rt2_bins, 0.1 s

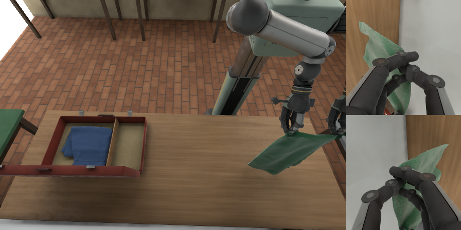R 552 -56 476, 63 0 -77, -77 0 -63, 0, tips 0 -7 144, 23 -13 139, 0 10 148, -23 -5 143. L 554 133 479, 63 0 -77, 77 1 63, 0, tips 0 2 141, 23 15 138, 0 -15 148, -23 8 141. Base. Camera 877 -519 1100, -51 -1 -86, -4 100 1

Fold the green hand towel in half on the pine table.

0 128 128 137 128 124 128 255 128 128 128 128 128 128 128 128 128 128 128 128 128 128 137 128 124 128 255 128 128 128 128 128 128 128 128 128 128 128 128 128 128 128
